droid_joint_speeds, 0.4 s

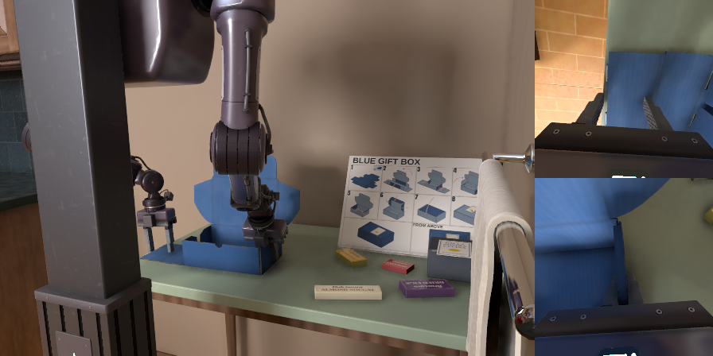R joints -14 2 -24 80 17 -39 7, 413 -111 806, 47 1 -88, 3 -100 0, 9. L joints -1 16 -5 71 -44 -60 47, 390 252 795, 0 -8 -100, 3 -100 8, 63. Torso joints 945. Base. Camera -649 -576 1226, 90 40 -17, 40 -92 -3

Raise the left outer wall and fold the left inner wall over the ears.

[0.00, 0.00, 0.00, 0.00, 0.00, 0.00, 0.00, 0.94, -0.01, -0.03, -0.02, 0.04, 0.02, -0.04, 0.02, 0.43, -0.001, 0.000, 0.000, 0.000]
